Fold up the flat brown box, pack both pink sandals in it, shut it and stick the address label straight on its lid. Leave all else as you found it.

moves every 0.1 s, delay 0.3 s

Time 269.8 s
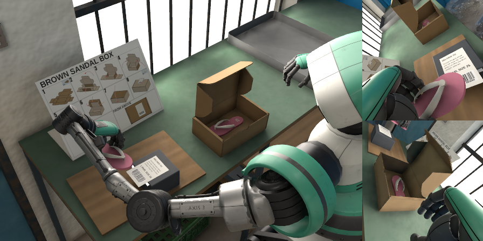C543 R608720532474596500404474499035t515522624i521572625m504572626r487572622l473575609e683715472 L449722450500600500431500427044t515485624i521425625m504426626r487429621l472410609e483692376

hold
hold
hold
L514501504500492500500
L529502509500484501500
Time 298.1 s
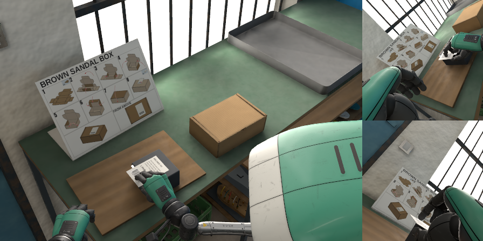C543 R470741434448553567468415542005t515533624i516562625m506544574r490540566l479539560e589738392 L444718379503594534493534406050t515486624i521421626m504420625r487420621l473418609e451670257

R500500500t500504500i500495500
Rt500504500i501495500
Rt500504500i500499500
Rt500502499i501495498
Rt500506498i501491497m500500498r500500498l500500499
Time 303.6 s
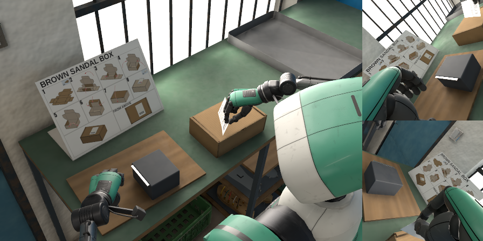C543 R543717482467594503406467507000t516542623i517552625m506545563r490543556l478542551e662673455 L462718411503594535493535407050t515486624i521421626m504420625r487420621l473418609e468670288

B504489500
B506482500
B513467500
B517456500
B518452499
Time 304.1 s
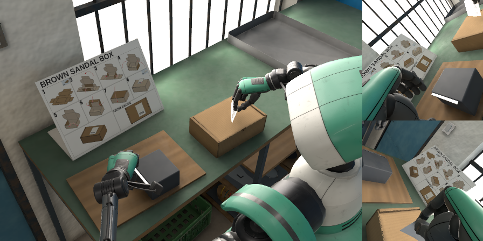C543 R550716495467594503406467507000t516542623i517552625m506545563r490543556l478542551e671673471 L469718424503594535493535407050t515486624i521421626m504420625r487420621l473418609e477670305

B515458499
B510471500
hold
R496496492
hold
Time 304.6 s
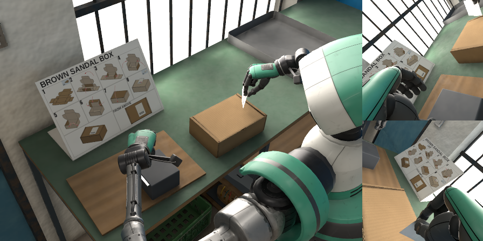C543 R563718517466594502406466508000t516542623i517552625m506545563r490543556l478542551e680673488 L481718447502594533493534406050t515486624i521421626m504420625r487420621l473418609e486670322

hold
hold
hold
hold
hold
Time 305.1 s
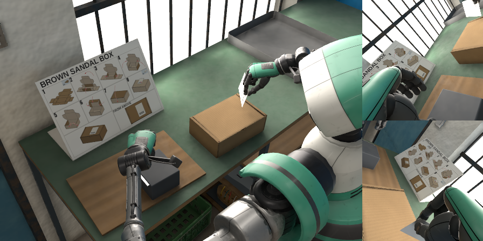C543 R562717517466594503406466507000t516542623i517552625m506545563r490543556l478542551e682674491 L481718446503594534493534406050t515486624i521421626m504420625r487420621l473418609e487670324

hold
hold
R501499501500499500500 L503500504499500500500
R503493503499493502500 L517499518494502501500
R503486506497487504500 L532498533489503503500
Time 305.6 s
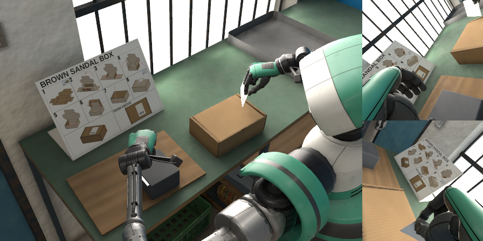C543 R562717516466594503406466507000t516542623i517552625m506545563r490543556l478542551e682673491 L481718446503594534493535406050t515486624i521421626m504420625r487420621l473418609e487670324

R500487512497484501500 L541498543487504504500
R495492516498483495500 L543499545486503504500
R494497517499483492500 L543499545486503504500e481494571
R495499514499483494500 L542498544486504504500e488490575
R501499508497484500500 L542498543486504503500e496488577
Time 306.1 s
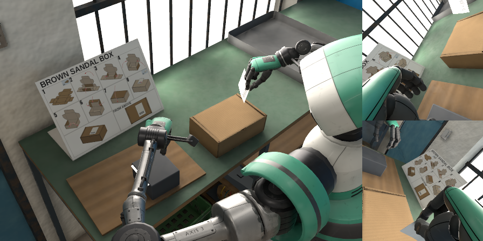C543 R563713520467594493407466489000t516542623i517552625m506545563r490543556l478542551e676683494 L496718460500598517487517402050t515486624i521421626m504420625r487420621l473418609e478670345

R506500503495485506500 L543498543486504503500e505489579
R511500499494487511500 L544499543487504504500e514489578
R513501497493488514500 L543498542487504504500e522490574
R513501495493490515500 L535499534490503503500e523492558
R512502494492491516500 L525499524493502502500
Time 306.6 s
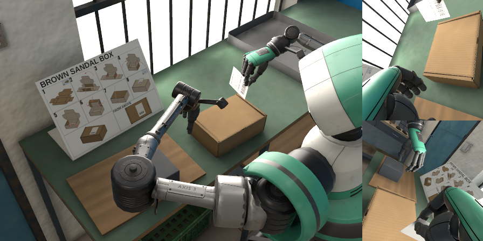C543 R563712523467592479414462466000t516542623i517552625m506545563r490543556l478542551e665693497 L517718481494599492480491403050t515486624i521421626m504420625r487420621l473418609e478665384

R511502493492491516500 L512500511497501501500
R511503492492491516500 L504500503
R509504490493492515500
R505507488493492515500
R493514483494493512500
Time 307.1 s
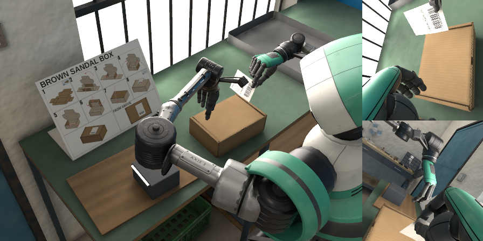C543 R568713520450578463433438460000t516542623i517552625m506545563r490543556l478542551e667698494 L528718491490598481477479405050t515486624i521421626m504420625r487420621l473418609e486663402

R480522477495494509500
R470528472e484521494
R467528473e485517494 L501500502
R477524482e489512496 L508505514
R491519493 L517511527
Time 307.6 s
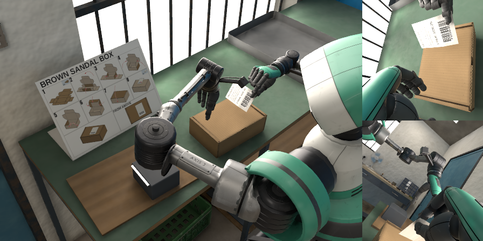C543 R563721510440561449453421460000t516542623i517552625m506545563r490543556l478542551e661711489 L528718491490598481477479405050t515486624i521421626m504420625r487420621l473418609e486663402

R500518500 L523516535
R501517501 L523514535
R501517501 L518511528
R500515500 L512508519
R499512499 L506504510e510499510
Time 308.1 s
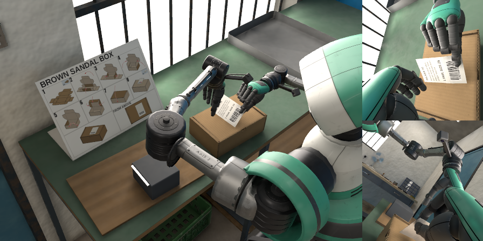C543 R557731505440562449453421460000t516542623i517552625m506545563r490543556l478542551e657715488 L535722501490598481477479405050t515486624i521421626m504420625r487420621l473418609e492665411

R500509499500500500500
hold
hold
Rt503508497
hold
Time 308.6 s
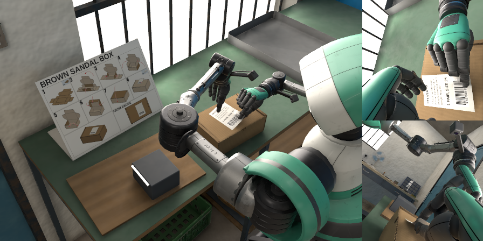C543 R557737505440561449453421460000t516542623i517552625m506545563r490543556l478542551e655717487 L540725508490598481477479405050t515486624i521421626m504420625r487420621l473418609e500667419

hold
R500500500
R500500499500501500500
R500500498500503500500
R500499498500505500500
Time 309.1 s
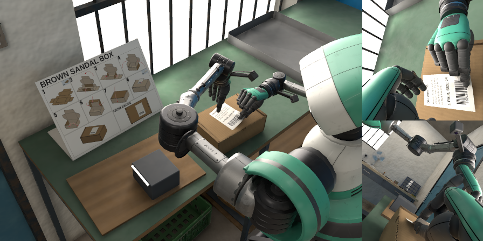C543 R557737505440562449453421460000t516542623i517552625m506545563r490543556l478542551e655717487 L540725508490598481477479405050t515486624i521421626m504420625r487420621l473418609e499667419

R501500498500506500500
R501499498500506500500
R501500497500506500500
R500500497500505500500
R500500498500505500500
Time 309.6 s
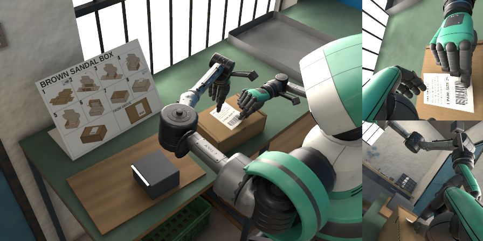C543 R557737505436562454450421464000t516542623i517552625m506545563r490543556l478542551e660717484 L540725508490598481477479405050t515486624i521421626m504420625r487420621l473418609e499667419

R500499498500504500500
Re506497499
R500499500500501501500
R500500500
hold
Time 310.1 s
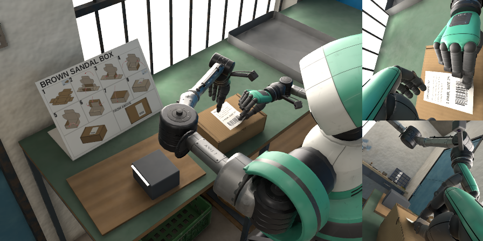C543 R557737504433562459447421468000t516542623i517552625m506545563r490543556l478542551e663717482 L540725508490598481477479405050t515486624i521421626m504420625r487420621l473418609e499667419

L502504501
L504511502
L506517503
R501500500 L505519504
L504517503
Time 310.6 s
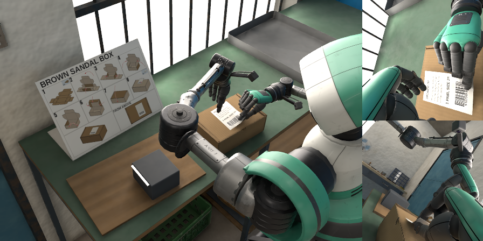C543 R557737504432561459448421468000t516542623i517552625m506545563r490543556l478542551e664717482 L541727509490598481477479405050t515486624i521421626m504420625r487420621l473418609e500668420

L503512502
L501508500
L499507500
L499507499
L500508500
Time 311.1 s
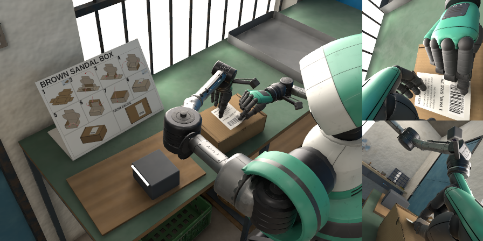C543 R557737504432561459448421468000t516542623i517552625m506545563r490543556l478542551e664717482 L543734510490598481477479405050t515486624i521421626m504420625r487420621l473418609e502671421

L500506500
Li500499500
hold
Li500497500
hold
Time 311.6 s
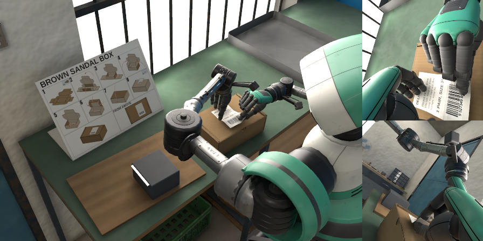C543 R557737504432561459448421468000t516542623i517552625m506545563r490543556l478542551e664717482 L542736510491598482477480405049t515486624i521423625m504420625r487420621l473418609e502673421

Li500496500
hold
Rt501504499i501495498 Li500496501
Rt500501500i500499500 Li500495501
Rt500499500i500501500
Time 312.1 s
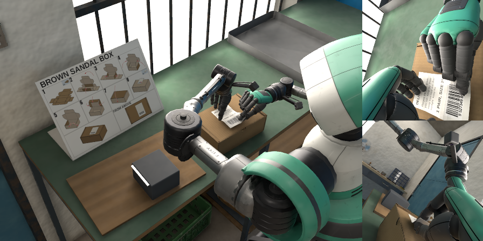C543 R557737504432561459448421468000t516542623i517552625m506545563r490543556l478542551e664717482 L542736510491598482477480405049t515486624i521422625m504420625r487420621l473418609e502673421

Rt500498500i500502500 L500504499
Rt500498500
Rt500497500i499503500 Li501494501
Rt500489500i499510500m500499504r500499504l500498502
Rt499487500l501497503
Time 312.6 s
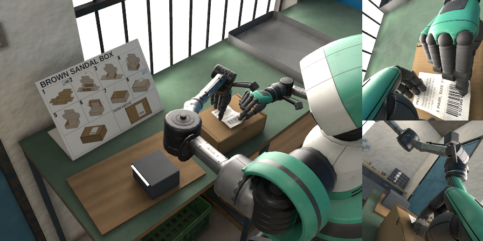C543 R557737504432561459448421468000t516540623i517554625m506545563r490543556l478542551e664717482 L542736510491598482477481405049t515486624i521422625m504420625r487420621l473418609e502673421

Rt499487500i499507500m500499507r500498506l501498505 Li501493500
Rt499488501i499503500m500500505r500500504
Rt499488502m500501504r500501503l500500503
Rt499488502m500500502r500500502
Rt499488502m500500502l500500502
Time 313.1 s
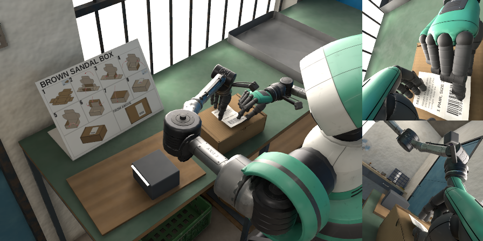C543 R557737503432561459448421468008t516531622i516564625m506544569r490541562l479539555e664717482 L542736510491598482477481405050t515486624i521421625m504420625r487420621l473418609e502673421

R500501502t499488502m500500502r500499501 L500504500
R499500501t499487502m500500502r500499501l500500502 Li500493501
R499500501t499487502r500499501
R499500500t498488502r500499501
R499499500t498489502r500500501
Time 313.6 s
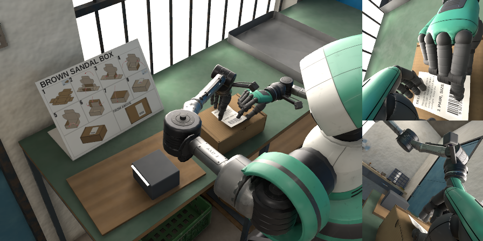C543 R557736503432561459448421468011t516528623i515565625m507544573r490541565l478539559e664716482 L542736510491598482477481405050t515486624i521421625m504420625r487420621l473418609e502673421

R498499500
R498499500t498492502 Li501493500
R500500501t498494501
R505500504t498496501
R509500506 Li501492500
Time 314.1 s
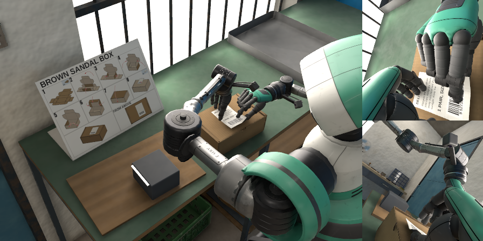C543 R556735503432561459448421468016t515523625i515565625m507544574r490540566l478539560e664716482 L542736510491598482477481405050t515486624i521421626m504420625r487420621l473418609e502673421

R512499507t499498500
R513499506t501499500
R513498507t502500500 Li499496500
R510498505t503501500 Li498498500
Rt502505499 Li498499500
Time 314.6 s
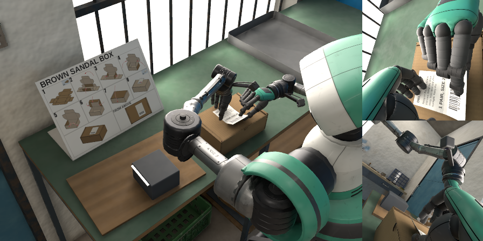C543 R560735505432561459448421468017t512523625i515565625m507544574r490540566l478539560e665715482 L543736510491598483476481405052t515486624i523417625m504420625r487420621l473418609e502673421

R500500501t501505499 Li498500501
hold
Rt500502499 Li498501501
Rt500501500 Li498501500
Rt500501500 Li499502500
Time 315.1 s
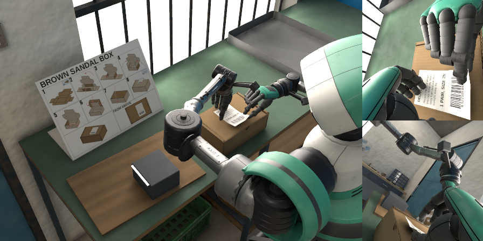C543 R563734506432561459448421468013t515527625i515565625m507544574r490540566l478539560e667714482 L543736510491598483476481405052t515486624i521417626m504420625r487420621l473418609e502673421

R499500501 Li499502500
Li499503500
hold
Li499503500
hold
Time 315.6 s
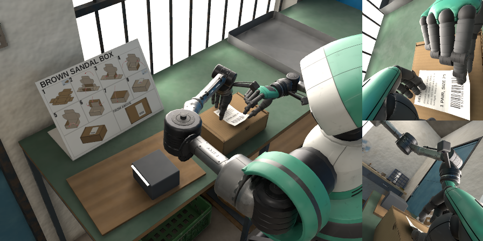C543 R563734506432561459448421468011t515528624i515565625m507544574r490540566l478539560e667714482 L543736510491598483476481405051t515486624i521418626m504420625r487420621l473418609e502673421

R501498502 Li500503500
R510487509
R520474517e509490503 L498503499498499501500i500503500
R526468523501501498500e512486503 L500496500498495501500i500503500
R527469526501504496500e511488502 L502488502498491501500
R526474531502507494500e511488501 L505486504500487501500
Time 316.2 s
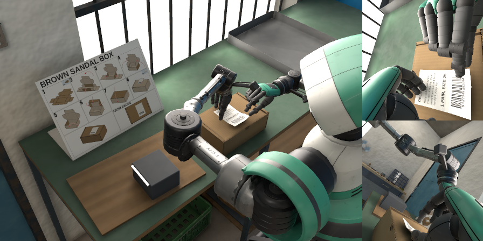C543 R566731509432561459448421468011t515528624i515565625m507544574r490540566l478539560e668713482 L543736510491598483477481405050t515486624i521420625m504420625r487420621l473418609e502673421

R525479534503510492500 L506492505500485500500i500499500
R524482537504512490500 L507497506500484500500i500498500
R523483538504513489500 L506498507500483500500
R522484538504513490500 L506498506500483500500
R522484536504512490500e511473506 L506499505500484500500e511505508
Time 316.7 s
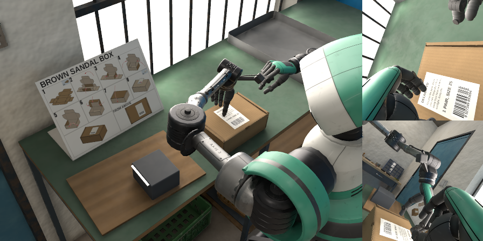C543 R579718524435569469437428472011t515528624i515565625m507544574r490540566l478539560e674706483 L544733512494598479496479402049t515486624i521422625m504420625r487420621l473418609e504670423

R517487529504510492500 L505503506500485501500e512513507
R512490521503507494500 L504508506500487501500e513517507
R506496511502504497500 L503510504500492500500
L501509501
L500509499
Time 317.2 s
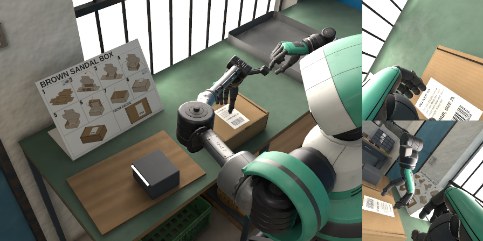C543 R591711543443581487421441483011t515528624i515565625m507544574r490540566l478539560e680693487 L548733515500598478525479406050t515486624i521421625m504420625r487420621l473418609e512674428

R500499499 L501508497
L507505491e496507497
R500500500 L513505483i501500500e493512494
L517505478499500500500
L517504476
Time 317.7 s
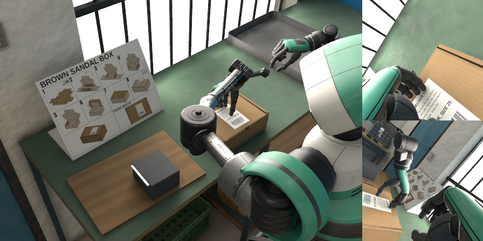C543 R591710544443582489420442483011t515528624i515565625m507544574r490540566l478539560e680692487 L549736515501598479528480406050t515486624i520420625m504420625r487420621l473418609e512676428

L518504476
L518504477
L518503477
L514501478i501502501
L495493485
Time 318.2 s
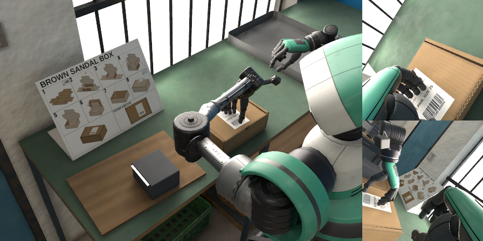C543 R591710544443582489420442483011t515528624i515565625m507544574r490540566l478539560e680692487 L557737504501598480528481406050t515486624i521420625m504420625r487420621l473418609e508679425

L475485496
L465484513i499500500
L468492526e501493502
L473502532e509497508
L477508530e511501508
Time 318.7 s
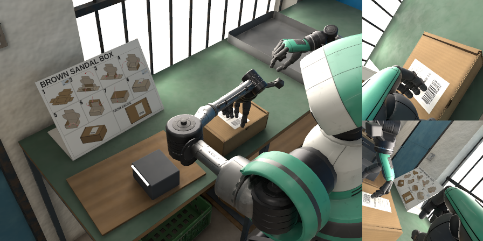C543 R591710544443582489420442483011t515528624i515565625m507544574r490540566l478539560e680692487 L554733499501598479528479406049t515486624i522422626m504420625r487420621l473418609e504678422

L485510519
L494508507
L500508500
L502507497
L507506490
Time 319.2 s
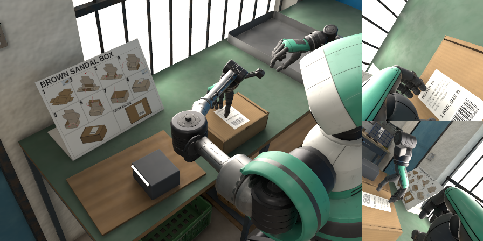C543 R591710544444582489420442483011t515528624i515565625m507544574r490540566l478539560e680692487 L543735512501598478528478406050t515486624i521421626m504420625r487420621l473418609e507678424

L513505483i501499500
L517505478
L518505476i501501499
L518505476
L518504476e495500496
